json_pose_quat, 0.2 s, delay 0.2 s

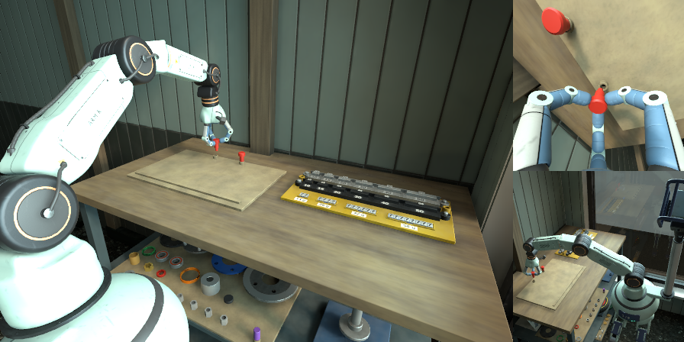R 80 -683 73, 0 -14 -99, 87 49 -7, 22, tips 0 -20 132, 17 9 132, -16 9 133. Base. Camera -548 171 414, 43 -81 -40, -88 -47 0
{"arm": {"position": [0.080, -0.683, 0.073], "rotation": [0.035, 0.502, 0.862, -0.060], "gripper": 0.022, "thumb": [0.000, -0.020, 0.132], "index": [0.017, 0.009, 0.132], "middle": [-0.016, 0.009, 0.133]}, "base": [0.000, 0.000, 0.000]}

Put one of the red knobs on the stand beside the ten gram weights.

{"arm": {"position": [-0.007, -0.673, 0.102], "gripper": 0.007, "thumb": [0.000, -0.018, 0.131], "index": [0.013, 0.007, 0.130], "middle": [-0.013, 0.007, 0.131]}}
